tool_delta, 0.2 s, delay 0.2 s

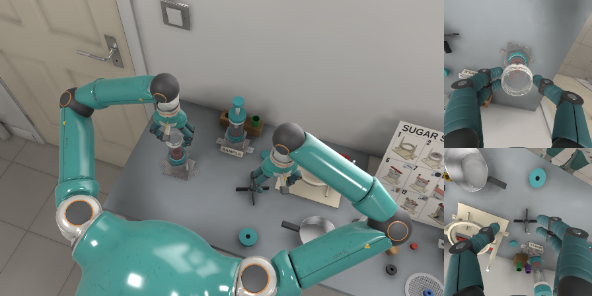R 153 931 449, -1 100 1, -99 0 -11, 61, tips 0 -40 145, 12 39 146, -12 39 147. L -132 948 605, 0 100 0, -99 0 11, 49, tips 0 33 145, 12 -33 146, -12 -33 146. Base. Camera 1977, 1 86 52, 100 -1 0

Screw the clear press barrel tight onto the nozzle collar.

R500500500t500500500i500500500m500500500 L500500499500500500506t500503500i500497500m500498500 B500500500
